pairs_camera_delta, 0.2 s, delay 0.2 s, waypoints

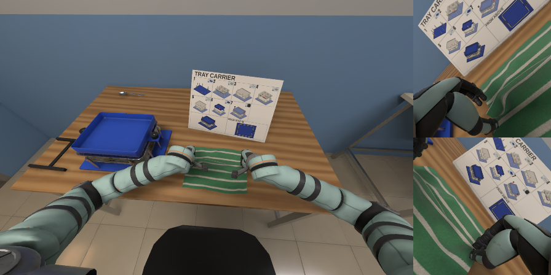R 156 115 592, 1 60 80, 3 -80 59, 0, tips 13 26 104, 17 37 104, 5 37 105. L -64 101 608, 1 62 78, -4 78 -62, 36, tips 13 -15 105, 18 -64 105, 3 -64 105. Base. Head 4 44. Camera 583, -1 -62 -78

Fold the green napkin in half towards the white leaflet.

R: position x=+0 y=+1 z=+0 thumb thumb_x=+2 thumb_y=+17 thumb_z=-6 index index_x=-1 index_y=-11 index_z=-5 middle middle_x=-1 middle_y=-6 middle_z=-4 | L: position x=+0 y=-1 z=+0 rotation rx=+0.9 ry=+0.0 rz=+0.0 grip=+1 thumb thumb_x=+0 thumb_y=+0 thumb_z=+0 index index_x=+0 index_y=+0 index_z=+0 middle middle_x=+0 middle_y=+0 middle_z=+0 | base forward=+0 left=-1 turn_left=+0.0 | head pan=-0.2 tilt=+0.0
